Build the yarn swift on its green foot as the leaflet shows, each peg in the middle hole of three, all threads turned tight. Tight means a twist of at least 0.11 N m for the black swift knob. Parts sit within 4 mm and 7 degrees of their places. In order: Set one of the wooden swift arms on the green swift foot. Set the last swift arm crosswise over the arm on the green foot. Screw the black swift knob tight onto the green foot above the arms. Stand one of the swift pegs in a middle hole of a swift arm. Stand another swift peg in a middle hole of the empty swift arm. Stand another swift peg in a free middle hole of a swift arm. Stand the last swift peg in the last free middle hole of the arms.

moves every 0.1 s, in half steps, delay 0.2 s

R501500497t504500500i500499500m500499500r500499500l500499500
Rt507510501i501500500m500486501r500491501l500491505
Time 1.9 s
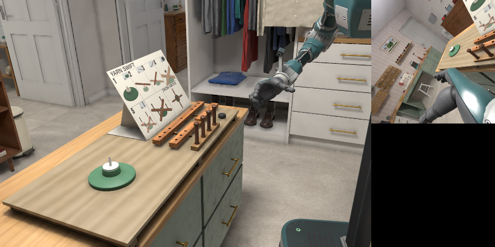C524 R567587505505499400401515495096t515488623i521606624m504606625r487607622l472604602e643563610

Rt505516502i501490502m500485501r499485503l497487506
Rt502519502i500488503m500485501r498485502l496487506
Rt501518500i500489502m500486499r499485501l497487505
Ri500491501m500487499r500485500l498486503
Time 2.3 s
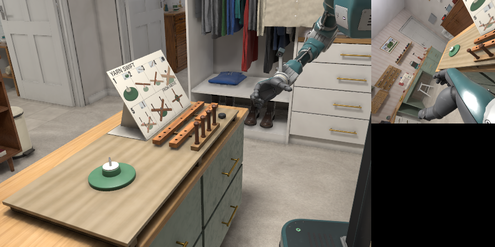C524 R567587505505499400401515495076t521503625i522597626m504591626r486593624l470590609e643564610

Ri500494500m500488499r501485499l499486503
Ri500494500m500490500r501486498l501486502
Ri499495500r501489498l503487500
Ri499495500m500497500l504488500
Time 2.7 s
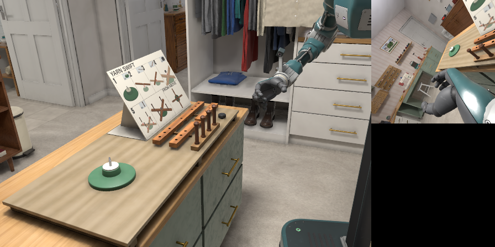C524 R567587505505499400401515495052t522515625i522587627m504576625r487574623l468574613e643564610

Ri500496499l505488499
Ri500497499l505488498
Ri500497499l505488497
Ri500496499l505488496
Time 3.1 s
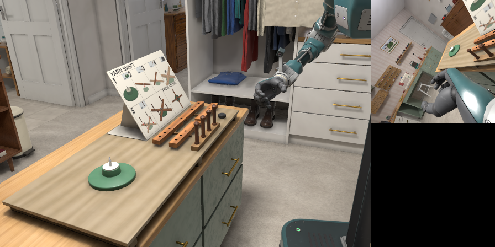C524 R567587505505499400401515495047t522515625i521581626m504573625r487568622l474557612e643564610

Rl504489496
Rl504489495
hold
R501500496l502495497
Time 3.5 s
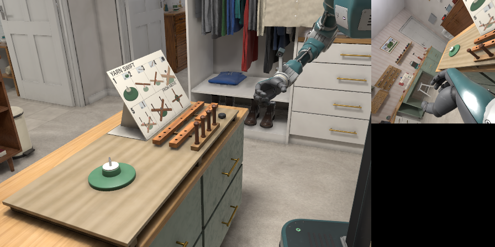C524 R567587505505499400401515495045t522515625i521578625m504573625r487568622l479544608e643564610

Rl501497497
hold
Rl501498498
Rl502498497
